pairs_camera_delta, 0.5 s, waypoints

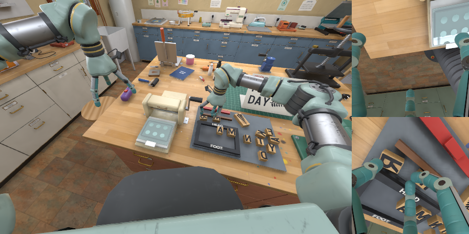R 208 -22 680, 0 66 75, 100 6 -5, 35, tips 0 -56 147, 8 5 146, -9 5 147. L -261 -107 492, 0 66 75, 100 -7 6, 142, tips 0 82 147, 71 -41 147, -71 -41 147. Base. Camera 563, 0 -66 -75

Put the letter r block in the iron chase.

R: position x=-4 y=-4 z=+6 rotation rx=+0.4 ry=-0.7 rz=-0.8 grip=+1 thumb thumb_x=+0 thumb_y=+0 thumb_z=+0 index index_x=+0 index_y=+0 index_z=+0 middle middle_x=+0 middle_y=+0 middle_z=+0 | L: position x=+1 y=+0 z=-1 | base forward=+0 left=+0 turn_left=+0.0
